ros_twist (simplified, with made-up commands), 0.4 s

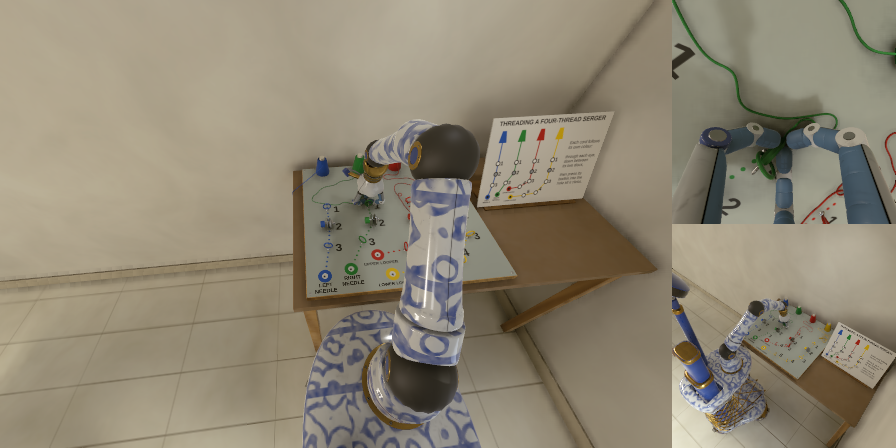R 625 -40 784, 23 -1 -97, 44 -89 11, 10, tips 0 -13 132, 10 6 131, -11 7 132. Base. Head -6 51. Camera 15 142 1431, 62 -7 -78, -11 -99 0

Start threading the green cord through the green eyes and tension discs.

twist: {linear: {x: 0.000, y: 0.000, z: 0.002}, angular: {x: 0.00, y: 0.00, z: 0.00}}
gripper: {position: 0.008}
thumb: {thumb_x: 0.000, thumb_y: 0.000, thumb_z: 0.000}
index: {index_x: 0.000, index_y: 0.000, index_z: 0.000}
middle: {middle_x: 0.000, middle_y: 0.000, middle_z: 0.000}
cmd_vel: {linear: {x: 0.000, y: 0.000}, angular: {z: 0.000}}
head: {pan: 0.00, tilt: 0.00}
